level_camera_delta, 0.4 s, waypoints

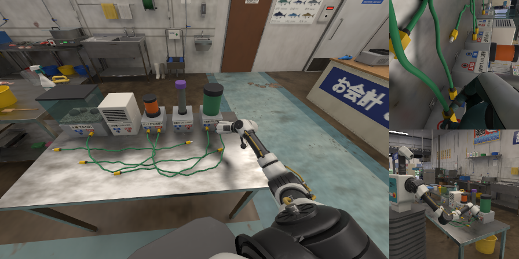R 167 592 614, -6 67 74, -100 0 -8, 5, tips 16 33 124, 16 61 125, 6 45 63, -10 43 56, -22 42 51. Base. Head -24 42. Camera 659, 1 69 72, 100 -1 0

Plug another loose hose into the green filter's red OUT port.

R498521511495498500495t502513496i502488496m500500500r500500500l501499501 B500500500 E500500
